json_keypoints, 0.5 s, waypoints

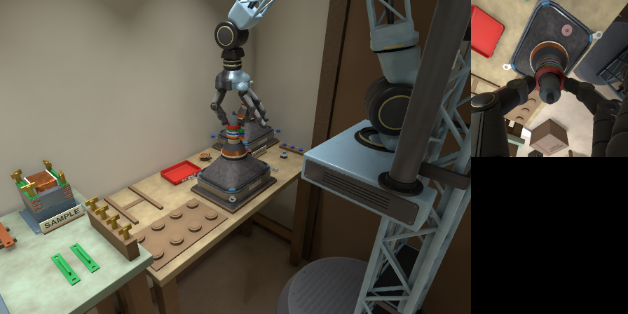R 502 179 266, -1 0 -100, -82 -57 1, 41, tips 0 -32 176, 30 107 169, 0 32 178, -30 109 169. Camera -208 834 646, 64 -60 -48, -69 -73 -1
{"arm": {"points": [502.8, 179.3, 386.4, 527.2, 196.2, 266.2, 476.9, 161.3, 266.7], "thumb": [0.0, -32.5, 175.7], "index": [30.3, 107.3, 169.5], "middle": [0.0, 32.0, 178.4], "ring": [-30.3, 109.3, 169.3]}}

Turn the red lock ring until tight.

{"arm": {"points": [503.5, 178.1, 386.4, 527.5, 194.4, 266.2, 478.1, 161.8, 266.5], "index": [30.3, 107.4, 169.4], "middle": [0.0, 32.1, 178.4], "ring": [-30.3, 110.3, 168.8]}}
